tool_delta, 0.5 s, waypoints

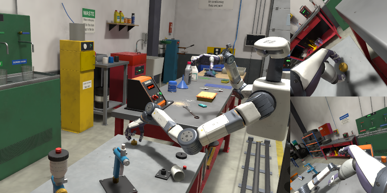R 350 183 1631, -46 43 -78, -88 -31 35, 96, tips 15 -12 123, 21 106 124, 4 106 125, -13 107 122, -28 104 102. L -26 616 1492, 0 100 0, 95 0 -32, 49, tips 15 -15 124, 23 -79 125, 6 -79 126, -10 -40 66, -22 -39 60. Base. Camera 654, 1 24 97, 100 -5 0

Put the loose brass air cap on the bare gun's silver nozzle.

R500500500 L503496521500500500499t500500500i500500500m500499500r500500501l500500500 B500500500
